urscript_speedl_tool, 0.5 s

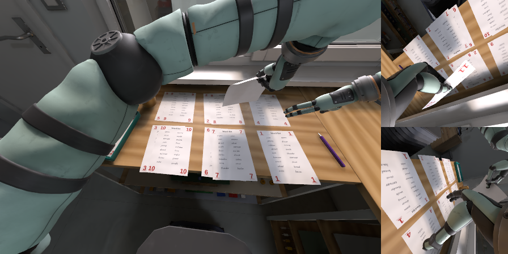R 368 324 288, -3 93 37, -100 0 -8, 81, tips 13 -19 98, 17 97 99, 3 99 100. L 186 206 322, -8 50 86, -25 -85 47, 0, tips 13 -36 105, 14 -46 106, 6 -37 57. Base. Head 6 36. Camera 453, -3 80 60, 100 3 0

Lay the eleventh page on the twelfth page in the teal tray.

speedl(in_tool([0.001, 0.000, -0.001, 0.00, 0.00, 0.00]), a=5) # right
rq_move(0) # right
set_thumb([0.000, 0.000, 0.000]) # right
set_index([0.000, 0.000, 0.000]) # right
set_middle([0.000, 0.000, 0.000]) # right
speedl(in_tool([0.001, 0.000, -0.001, 0.00, 0.00, 0.00]), a=5) # left
rq_move(255) # left
set_thumb([0.000, 0.000, 0.000]) # left
set_index([0.000, 0.000, 0.000]) # left
set_middle([0.000, 0.000, 0.000]) # left
set_base([-0.183, 0.186, 0.287])
set_head([0.00, 0.00])
